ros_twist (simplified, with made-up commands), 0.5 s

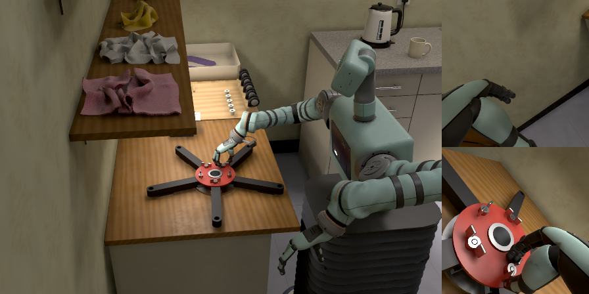R 448 -312 60, 1 0 -100, 100 6 1, 22, tips 3 21 104, 20 53 105, 8 58 106. L 360 470 311, 0 0 -100, -98 -18 0, 81, tips 13 10 103, 18 -89 104, 3 -90 105. Base. Camera 629 1224 1123, -9 -84 -54, -99 11 0

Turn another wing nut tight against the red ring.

right_twist: {linear: {x: -0.002, y: -0.003, z: -0.001}, angular: {x: 0.00, y: 0.01, z: 0.61}}
right_gripper: {position: 0.007}
right_thumb: {thumb_x: -0.001, thumb_y: -0.009, thumb_z: 0.001}
right_index: {index_x: 0.000, index_y: 0.004, index_z: 0.000}
right_middle: {middle_x: 0.000, middle_y: 0.004, middle_z: 0.001}
left_twist: {linear: {x: 0.000, y: 0.000, z: 0.000}, angular: {x: 0.00, y: 0.00, z: 0.00}}
left_gripper: {position: 0.081}
left_thumb: {thumb_x: 0.000, thumb_y: 0.000, thumb_z: 0.000}
left_index: {index_x: 0.000, index_y: 0.000, index_z: 0.000}
left_middle: {middle_x: 0.000, middle_y: 0.000, middle_z: 0.000}
cmd_vel: {linear: {x: 0.000, y: 0.000}, angular: {z: 0.000}}
